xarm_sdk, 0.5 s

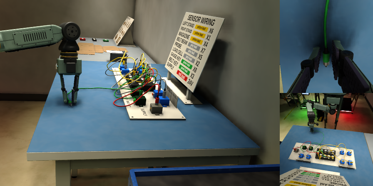R 670 -249 23, 3 -17 -99, 98 20 0, 20. Base. Camera 715 -1257 397, 21 92 -32, 98 -19 9
arm.set_servo_cartesian([670.3, -249.3, 22.8, -179.7, 9.7, 101.6])
arm.set_gripper_position(140)
base.move(0.0, 0.0, 0.0)

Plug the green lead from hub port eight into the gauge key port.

arm.set_servo_cartesian([670.2, -249.4, 21.5, -179.8, 9.7, 101.5])
arm.set_gripper_position(0)
base.move(0.2, -0.2, 0.0)
